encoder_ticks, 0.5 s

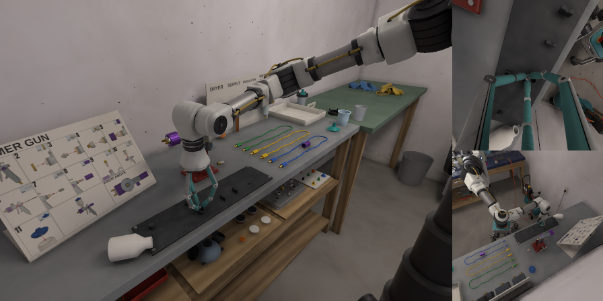R joints 50 49 -63 90 65 -85 -72, 584 -350 30, 0 0 -100, -31 95 0, 9, tips 0 -10 200, 10 5 199, -11 6 200. Torso joints 503. Base. Camera 671 247 530, -26 -85 -46, -95 30 -2
2616,2606,1334,3069,2786,1077,1227,9,0,-10,200,10,5,199,-11,6,200,503,0,0,2048

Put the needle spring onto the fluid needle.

2616,2606,1334,3069,2786,1077,1227,0,0,0,196,-1,-1,195,2,-1,195,503,0,0,2048
